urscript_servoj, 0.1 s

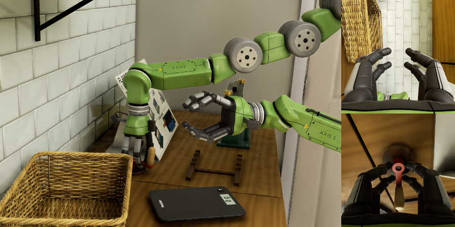R joints 11 49 11 22 150 99 -90, 659 -308 933, -1 0 -100, -66 -75 0, 24, tips 18 -20 147, 18 21 146, -18 17 146, -18 -14 147. L joints -38 -8 22 92 94 48 55, 613 -17 1152, 100 2 2, -2 -1 100, 30, tips 19 23 147, 18 -23 146, -18 -23 146, -18 23 147. Torso joints 839. Base. Camera 998 952 1442, -32 -91 -26, -95 32 5
servoj([0.1885, 0.8605, 0.1922, 0.3831, 2.6100, 1.7355, -1.5695]) # right
rq_move(206) # right
set_thumb([0.018, -0.020, 0.147]) # right
set_index([0.018, 0.021, 0.146]) # right
set_middle([-0.018, 0.017, 0.146]) # right
set_ring([-0.018, -0.014, 0.147]) # right
servoj([-0.6638, -0.1460, 0.3805, 1.6032, 1.6422, 0.8341, 0.9545]) # left
rq_move(195) # left
set_thumb([0.019, 0.023, 0.147]) # left
set_index([0.018, -0.023, 0.146]) # left
set_middle([-0.018, -0.023, 0.146]) # left
set_ring([-0.018, 0.023, 0.147]) # left
set_torso([0.839])
set_base([0.000, 0.000, 0.0000])

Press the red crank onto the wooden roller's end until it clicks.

servoj([0.1868, 0.8470, 0.2088, 0.3892, 2.6047, 1.7477, -1.5733]) # right
rq_move(207) # right
set_thumb([0.018, -0.019, 0.147]) # right
set_index([0.018, 0.022, 0.146]) # right
set_middle([-0.018, 0.016, 0.146]) # right
set_ring([-0.018, -0.013, 0.147]) # right
rq_move(194) # left
set_middle([-0.018, -0.024, 0.146]) # left
set_ring([-0.018, 0.022, 0.147]) # left
set_base([0.000, 0.000, 0.0002])
